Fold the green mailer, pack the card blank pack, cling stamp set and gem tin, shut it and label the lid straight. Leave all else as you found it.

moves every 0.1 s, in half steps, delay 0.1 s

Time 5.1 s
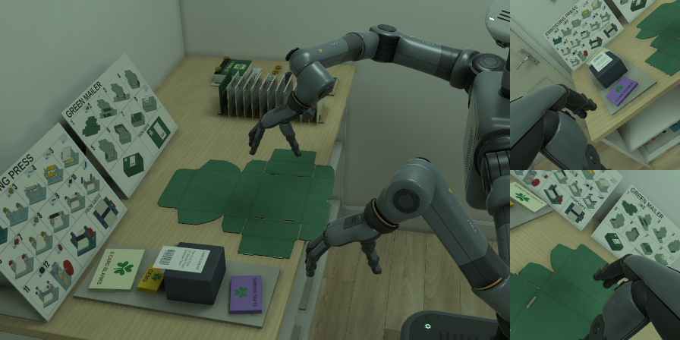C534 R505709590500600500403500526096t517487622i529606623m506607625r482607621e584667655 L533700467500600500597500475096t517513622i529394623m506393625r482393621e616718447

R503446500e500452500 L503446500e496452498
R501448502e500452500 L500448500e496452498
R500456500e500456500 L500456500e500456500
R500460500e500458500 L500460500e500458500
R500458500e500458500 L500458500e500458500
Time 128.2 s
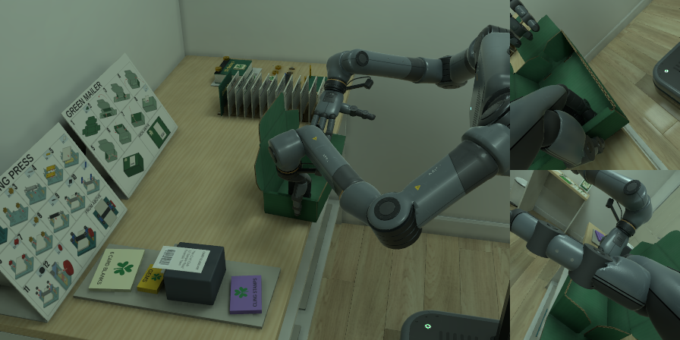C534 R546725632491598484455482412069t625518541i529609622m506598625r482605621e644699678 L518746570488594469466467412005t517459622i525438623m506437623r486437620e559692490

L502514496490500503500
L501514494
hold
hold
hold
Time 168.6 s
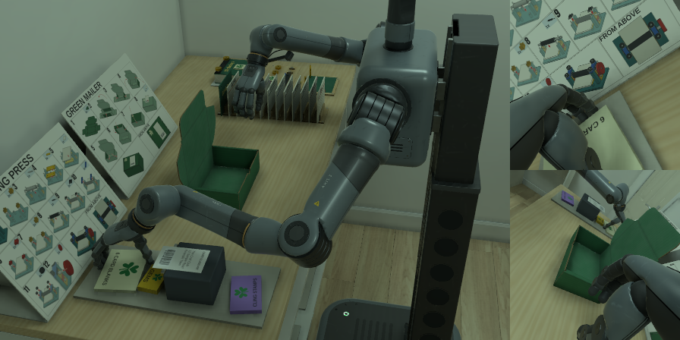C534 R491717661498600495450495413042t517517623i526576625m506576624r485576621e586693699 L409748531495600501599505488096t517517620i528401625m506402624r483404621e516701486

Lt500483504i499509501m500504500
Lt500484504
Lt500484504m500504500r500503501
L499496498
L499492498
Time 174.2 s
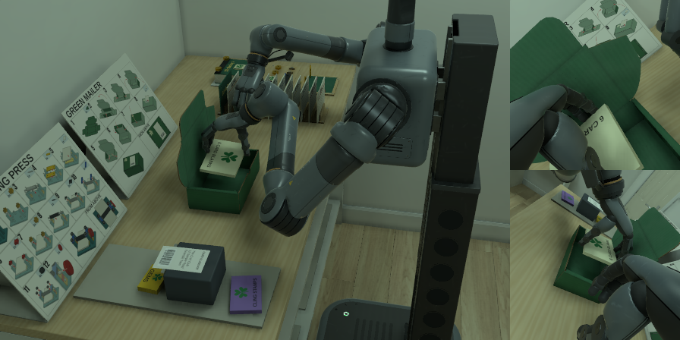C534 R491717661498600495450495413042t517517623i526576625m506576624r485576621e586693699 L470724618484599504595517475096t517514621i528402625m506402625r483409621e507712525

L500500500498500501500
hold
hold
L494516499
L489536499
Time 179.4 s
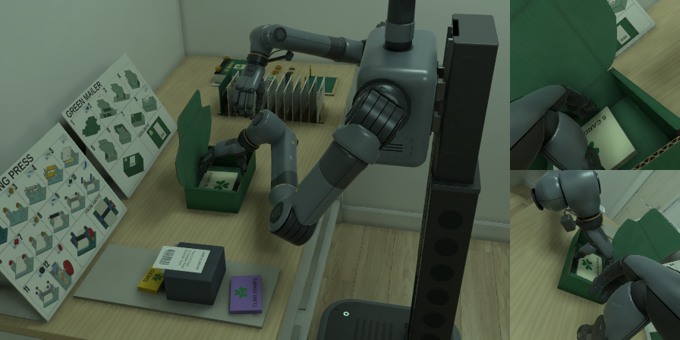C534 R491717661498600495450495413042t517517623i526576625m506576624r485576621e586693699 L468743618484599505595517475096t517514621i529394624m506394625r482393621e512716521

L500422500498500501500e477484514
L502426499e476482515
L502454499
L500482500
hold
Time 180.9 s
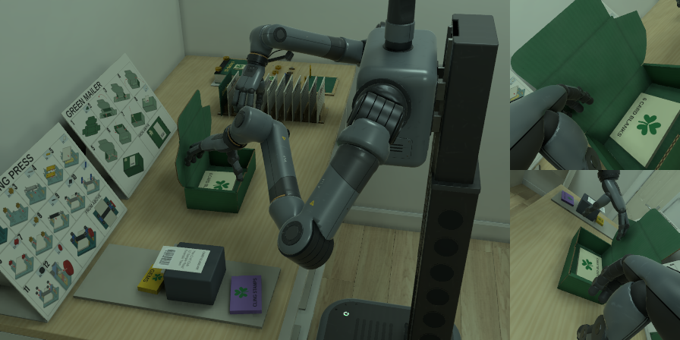C534 R491717661498600495450495413042t517517623i526576625m506576624r485576621e586693699 L465722583489599508580513441096t517524617i530383617m506382618r481382614e520700481

L495500395497532497500
L497500393497532497500
L501502395497530497500
L505504397497530497500
L518506399497530497500e559376461
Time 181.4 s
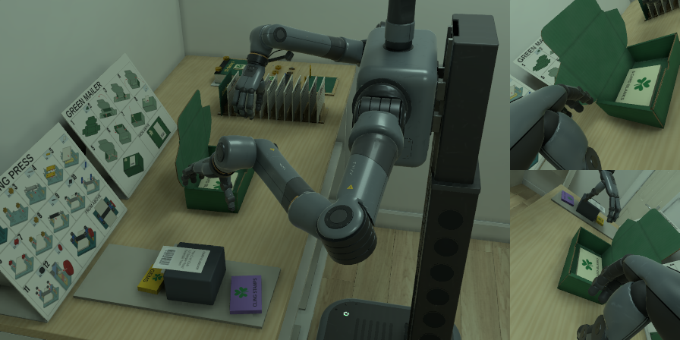C534 R491717660498600495450495413042t517517623i526576625m506576624r485576621e586693699 L465722554494599508559510420096t517524617i530383617m506382618r481382614e536671459

L528506406497532500500e568424475
L537508407497532500500e572486487
L537510401496532498500e580532490
L539512400495532497500e573546497
L539510400495532497500e559538502
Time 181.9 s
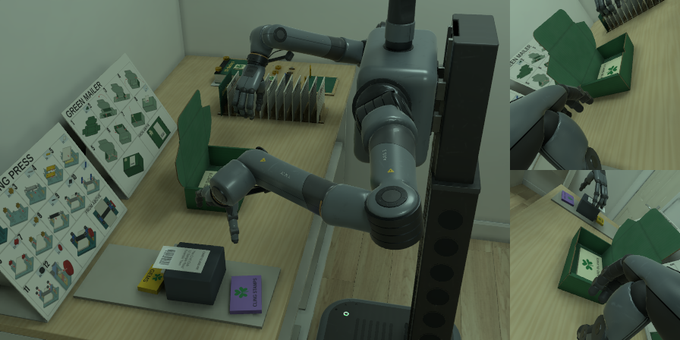C534 R491717661498600495450495413042t517517623i526576625m506576624r485576621e586694699 L472724531496600508536509407096t517524617i530383617m506382618r481382614e552665455

L540512399495534497500e551530505
L539512400496534498500e541520505
L539512400496534495500
L539512403496532495500
L524508435497520497500
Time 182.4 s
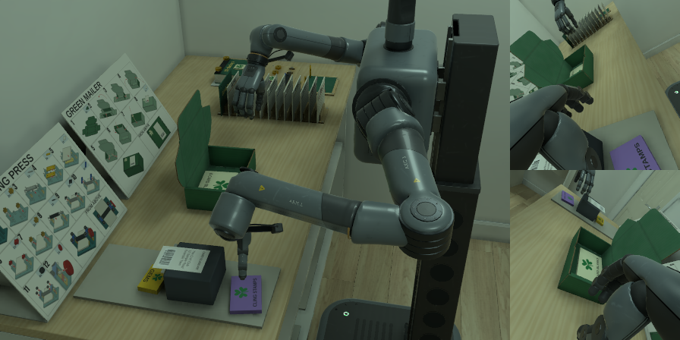C534 R491717661498600495450495413042t517517623i526576625m506576624r485576621e586693699 L482726505498600505506505400096t517524617i530383617m506382618r481382614e565671456

hold
L503502495
hold
L503504500499500498500
L503524500
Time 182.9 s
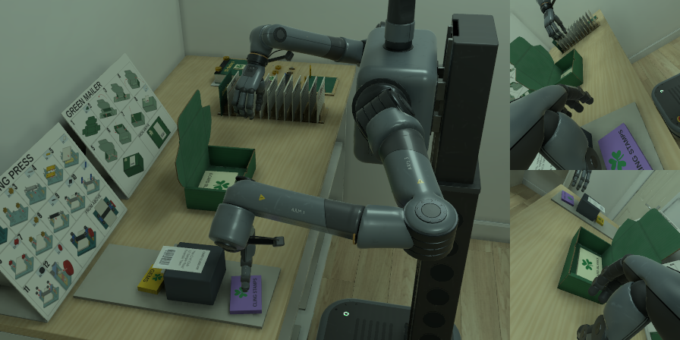C534 R491717661498600495450495413042t517517623i526576625m506576624r485576621e586694699 L485727499500600504500504400096t517524617i530383617m506382618r481382614e567673456

L500544500499500498500
L500556500e492502499
L501556502497502500500
L503552500
L503546500
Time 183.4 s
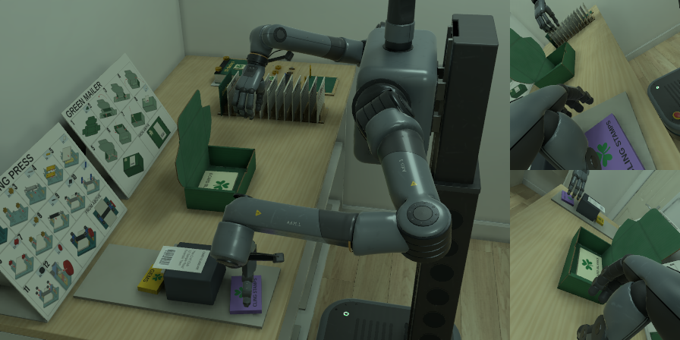C534 R491717661498600495450495413042t517517623i526576625m506576624r485576621e586694699 L485741499501600503499503400096t517524617i530383617m506382618r481382614e565674456

L502530499
hold
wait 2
L501502502
L500506500
L500508500
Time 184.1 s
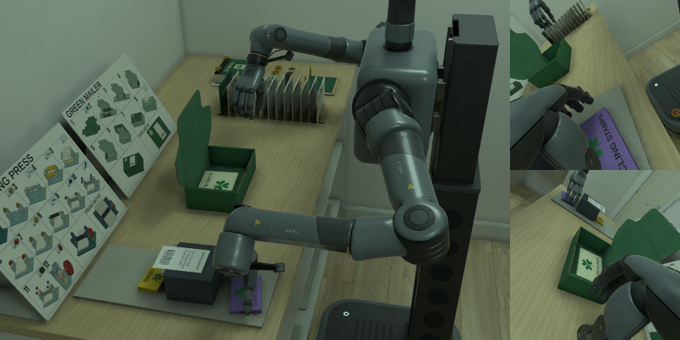C534 R491717661498600495450495413042t517517623i526576625m506576624r485576621e586694699 L485745499501600503499503400096t517524617i530383617m506382618r481382614e564675457

L498508501
L498510501500498500500
L500510500
L500510500
L500508500501500502500
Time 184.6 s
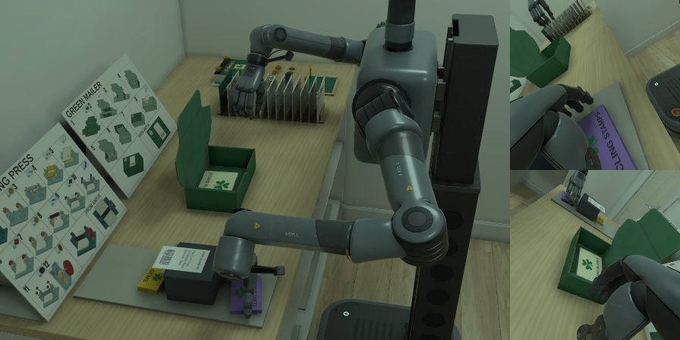C534 R491717661498600495450495413042t517517623i526576625m506576624r485576621e586694699 L485747499501600502500502400096t517524617i530383617m506382618r481382614e564676457

L500508500
L500510500
L498510501
L498510501
L500500500t500499500
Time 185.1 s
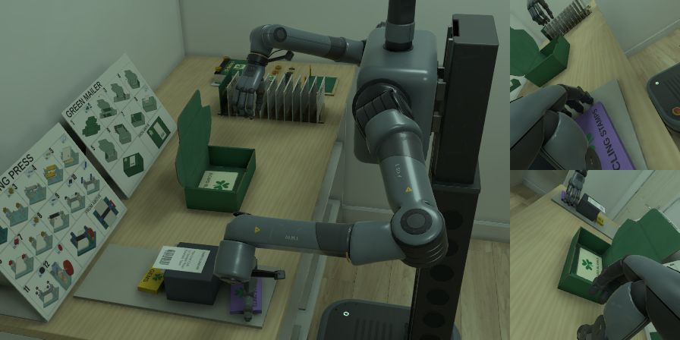C534 R491717661498600495450495413042t517517623i526576625m506576624r485576621e586694699 L485749499500600503500503400096t517525616i530383617m506382618r481382614e564677457

hold
hold
Lt499499500
hold
hold
L500494500t500497501i500504502m500503502r500502502
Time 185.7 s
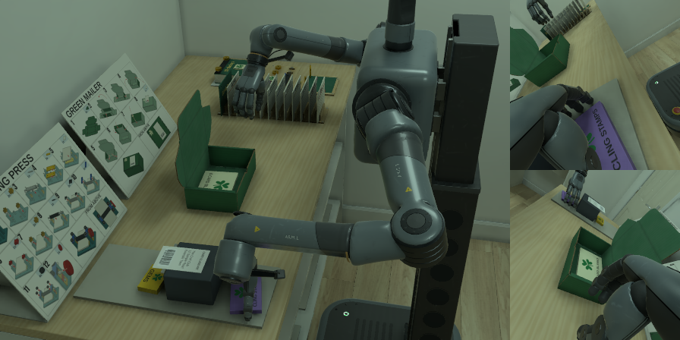C534 R491717660498600495450495413042t517517623i526576625m506576624r485576621e586694699 L485749499500600502500502400096t517523616i530383617m506382618r481382614e564677457

L502490499t500495503i499506504m500505504r500505503
Lm500505503r501505503
Li499506503m500506503r501505503
Lt500501499i499507503m500506503r500504503
Li499506503m500505503r500504503
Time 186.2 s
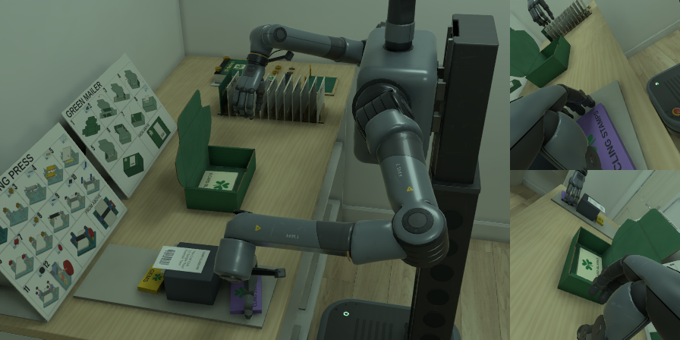C534 R491717661498600495450495413042t517517623i526576625m506576624r485576621e586694699 L485748499500600503500503400096t517519619i529390622m506389622r481388618e564677457

Lm500505502r501505502
Lt500495503i500499499m500505500r501506501
Lt500495503m500505500r501506501
Li500499500m500500499r500505501
Lt500493502i500504502m500501501r500502501
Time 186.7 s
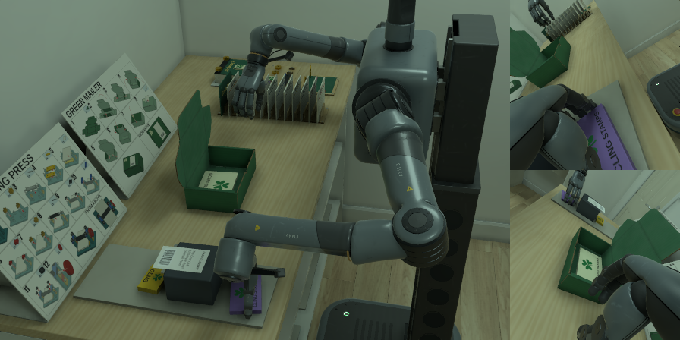C534 R491717661498600495450495413042t517517623i526576625m506576624r485576621e586694699 L485748499500600503500503400096t517519619i529394623m506395624r482395621e564677457

Lt500488503i500507502m500503501
Lt500485503i499510503m500506501r500503501
hold
Lt499488503
hold
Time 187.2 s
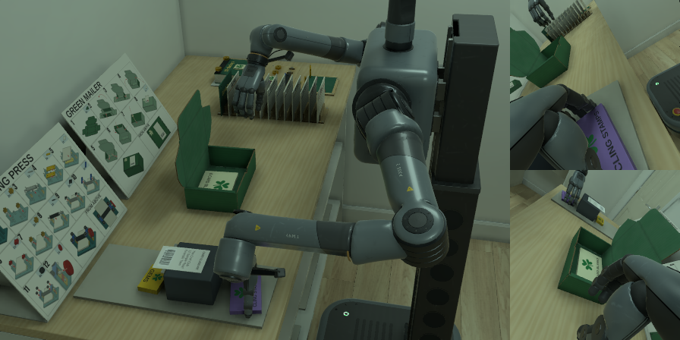C534 R491717660498600495450495413042t517517623i526576625m506576624r485576621e586694699 L485748499500600503500503400096t517516620i529394623m506394625r482394621e564677457

hold
L500494500
L500484500
L498464501
L500446500
L502428499
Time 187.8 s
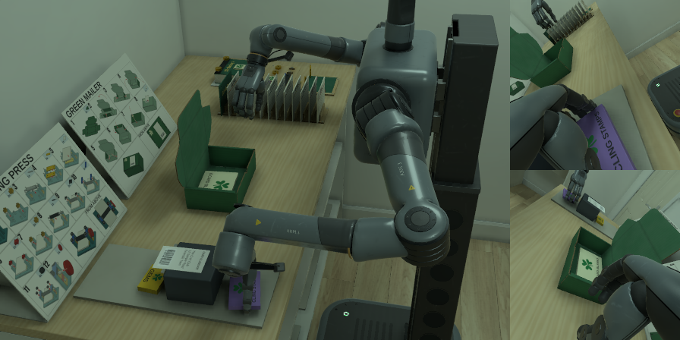C534 R491717660498600495450495413042t517517623i526576625m506576624r485576621e586694699 L485742499500600503500503400096t517517620i529395624m506395625r482394621e565676457

L501418502
L496420508e499480496
L490432522e488480495
L478458552502502499500t500489503m500506501e464480494
L467484582502506499500
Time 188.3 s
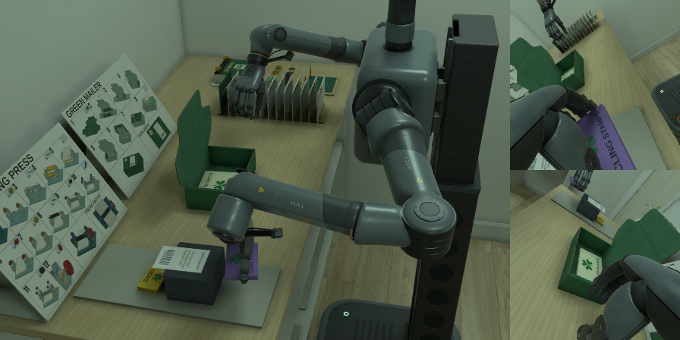C534 R491717660498600495450495413042t517517623i526576625m506576624r485576621e586694699 L483722505500600503499503400096t517517620i529395624m506395625r482394621e564671456

L461496597
L461498600500504500500
L461498600501506502500
L463498599501506502500
L460496596501504502500e411502522
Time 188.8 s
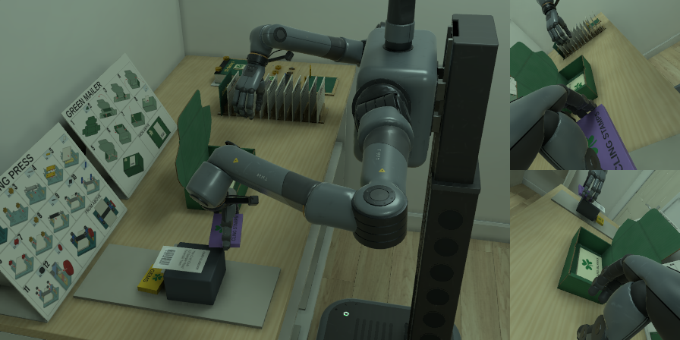C534 R491717661498600495450495413042t517517623i526576625m506576624r485576621e586694699 L474722528501600503494503400096t517517620i529395624m506395625r482395621e546665456

L459496597501504502500e418546530
L460498601501504502500e417568541
L464498603501506502500
L476498606501506502500
L490498607501504502500
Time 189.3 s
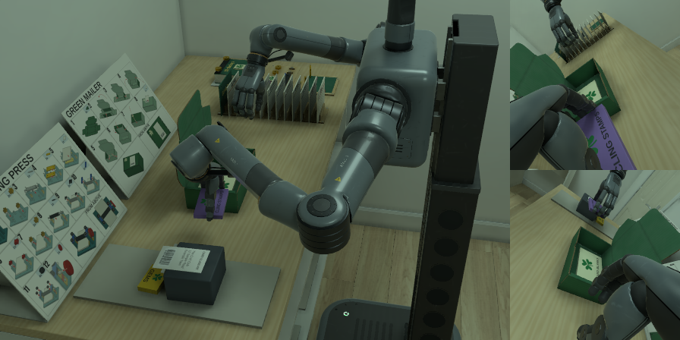C534 R491717660498600495450495413042t517517623i526576625m506576624r485576621e586694699 L464721557501600503490503401096t517517620i529395624m506395625r482395621e519677469

L499498608501504502500
L500500607501506502500
L508504606501506502500
L516508607501504502500
L522510604501504502500t500490502i500509503
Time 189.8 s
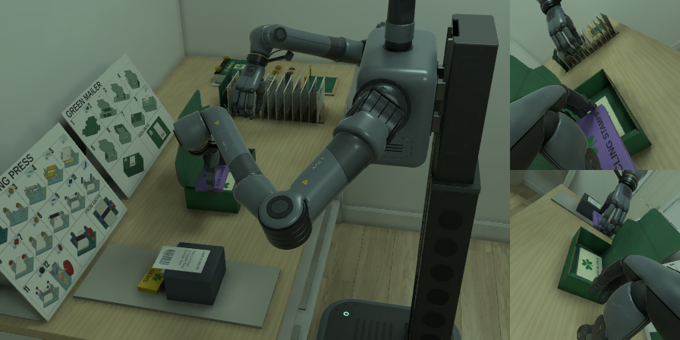C534 R491717661498600495450495413042t517517623i526576625m506576624r485576621e586694699 L465722586501600503485503401096t517517620i529395624m506395625r482395621e504686486

L523510603504506502500
L523510603
L521510597501504502500
L513506559
L504502520
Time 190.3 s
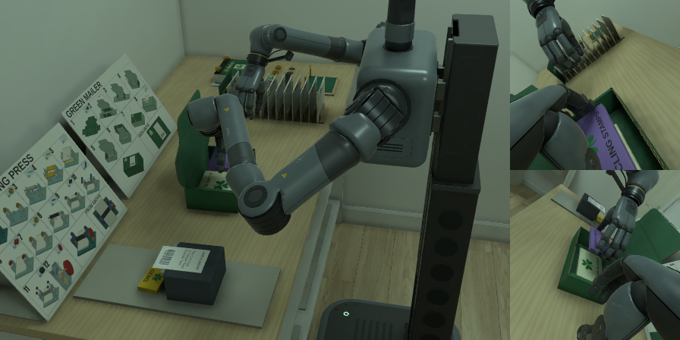C534 R491717661498600495450495413042t517517623i526576625m506576624r485576621e586694699 L471724609501600503481504402096t517516620i529394624m506395625r482395621e497692502

hold
L500498497
L502498499
hold
L498510501
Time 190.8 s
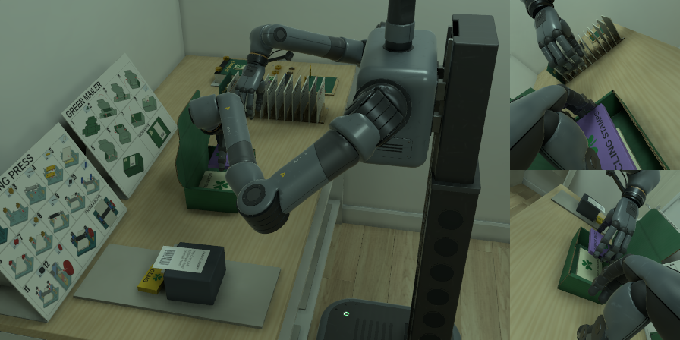C534 R491717661498600495450495413042t517517623i526576625m506576624r485576621e586694699 L471724610501600504482504402096t517516620i529394624m506395625r482395621e496692504

L494528502
L493540501500502500500
L494546502
L497546503
L500546500
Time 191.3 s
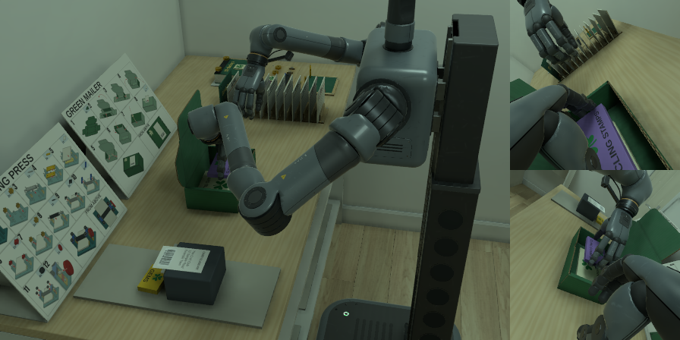C534 R491717661498600495450495413042t517517623i526576625m506576624r485576621e586694699 L469735611501600504481504402096t517516620i529394624m506395625r482395621e498695505

L502546499t498491502i500510503m500507501r500504501
L500546500
L500534500
L502518499
hold
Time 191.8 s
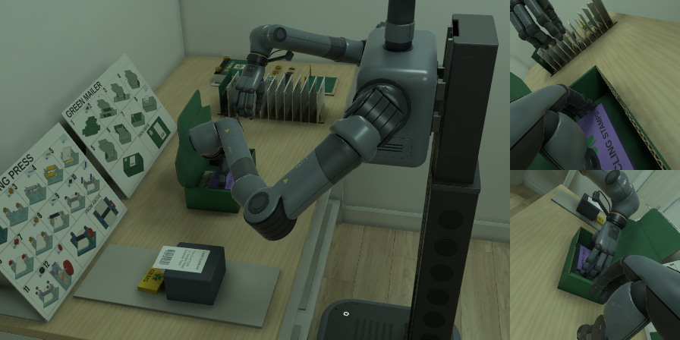C534 R491717661498600495450495413042t517517623i526576625m506576624r485576621e586694699 L469744610501600504481504402096t517517620i529394624m506395625r482395621e500698505

hold
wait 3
L498502501
L498508501
L500510500
L500512500
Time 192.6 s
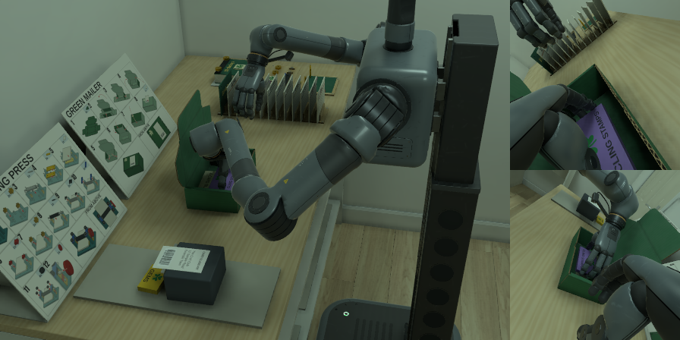C534 R491717661498600495450495413042t517517623i526576625m506576624r485576621e586694699 L469745611501600504481504402096t517517620i529394624m506395625r482395621e500699506

L500512500
L500512500500498500500
L500500500500500500500
hold
hold
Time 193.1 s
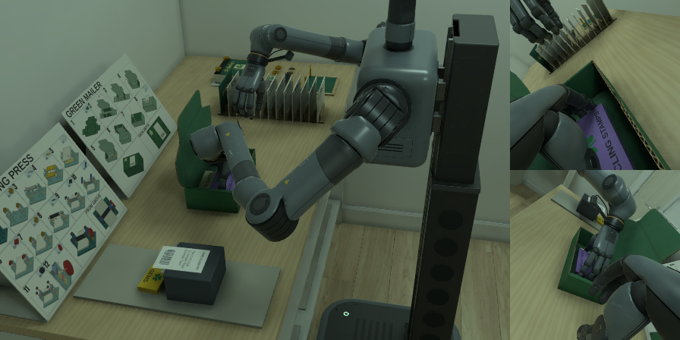C534 R491717660498600495450495413042t517517623i526576625m506576624r485576621e586694699 L469747611500600504481504402096t516517620i529394624m506395625r482395621e500699506

hold
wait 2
Lt500491502i500510503r500504501
L502500499t500496501i500505501m500503500r500502501
L502500499500498500500t499500500i500499500m500499500r500499500
Lt500501499
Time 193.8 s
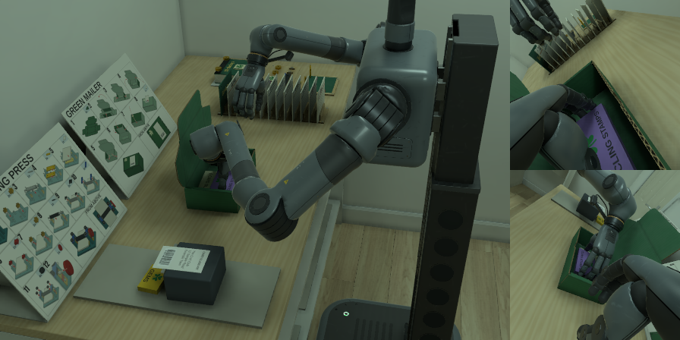C534 R491717661498600495450495413042t517517623i526576625m506576624r485576621e586694699 L469747611501600504481504402096t517517620i529394623m506394625r482394621e500699506

Lt500502499i500499500m500499500r500499500
Lt500502499i500498499m500498499r500498499
Lt500503498i500497498m500497498r500497498
Lt500506497i501492495m500491495r499491495
Lt500503498i501491494
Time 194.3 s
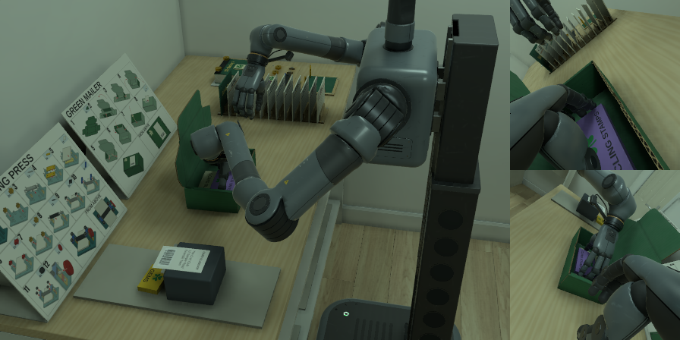C534 R491717661498600495450495413042t517517623i526576625m506576624r485576621e586694699 L469747611501600504482504402096t516521618i529392623m506391623r482391619e500700506

Li501491494
Lt501499500i500497497
hold
hold
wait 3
L500480500
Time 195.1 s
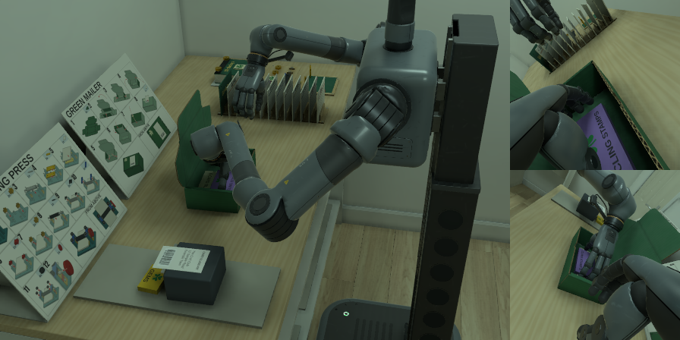C534 R491717661498600495450495413042t517517623i526576625m506576624r485576621e586694699 L469747610501600504482504402096t517522617i530384618m506384620r481384616e500700506

L499458498
L499438498
L499432498500502500500
L500454500
L500482500
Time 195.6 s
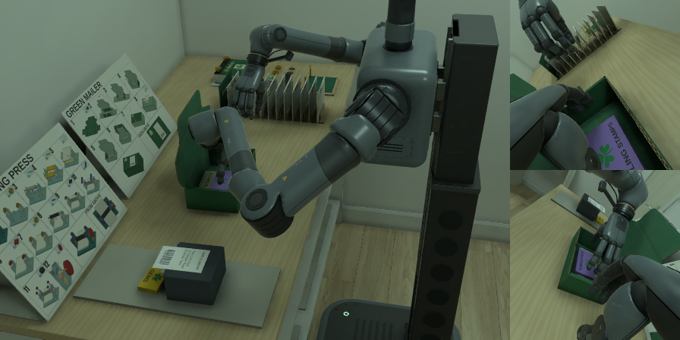C534 R491717660498600495450495413042t517517623i526576625m506576624r485576621e586694699 L469734610500600504481504402096t517522617i530384618m506384619r481384616e498696505

hold
hold
L500466500t500497502i500502502m500504502r500504502
L499436493t500492505i499508505m500509505r501509505
L494444458499500498500t500489506i499512507m500512505r501512505
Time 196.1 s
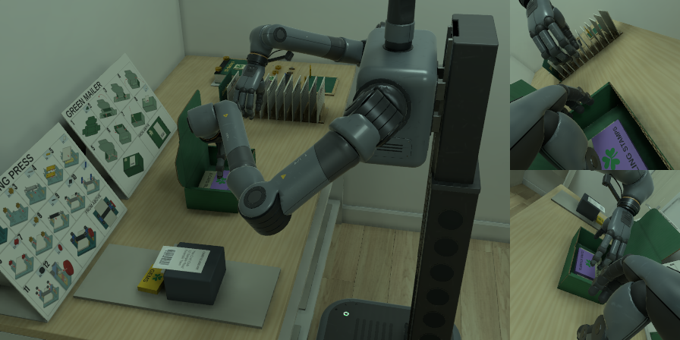C534 R491717661498600495450495413042t517517623i526576625m506576624r485576621e586694699 L469728610501600504481504402096t517521618i530385619m506386621r481386617e497694505

L487474419t500494503i499508504m500505503r501506503
L482490395499502498500t500494502i499506503m500505501r500504501
L480492389i500502501m500502500r500503500
L479492390499504498500t500483504i500508503m500506501
L476494393499504498500t500499500i500501500m500501500
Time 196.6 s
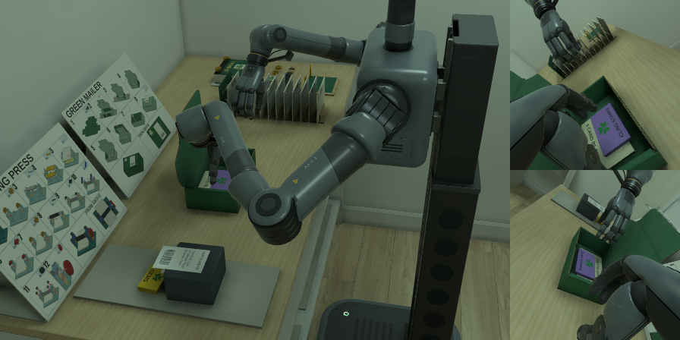C534 R491717660498600495450495413042t517517623i526576625m506576624r485576621e586694699 L464722584501600503479503402093t517507624i529398625m506397625r482397621e504687486

L467496395500504497500
L458500397
L451504398499502498500
L448506400499504498500
L445508406499504498500
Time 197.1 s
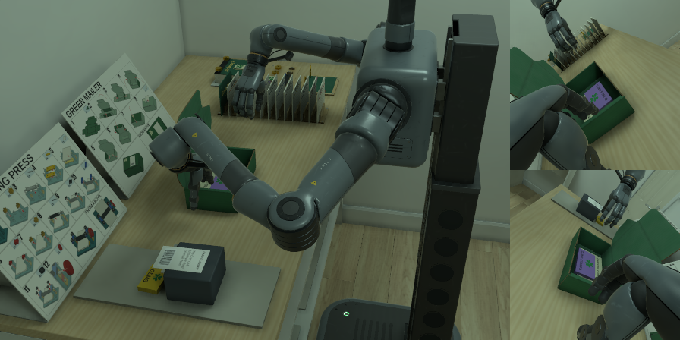C534 R491717660498600495450495413042t517517623i526576625m506576624r485576621e586694699 L453722557503600504476504403094t517509623i528402626m506397625r482397621e511681476

L440510407
L437512409497502500500e487488506
L437512409497504500500e479488512
L437514409499504498500e474492519
L439514408
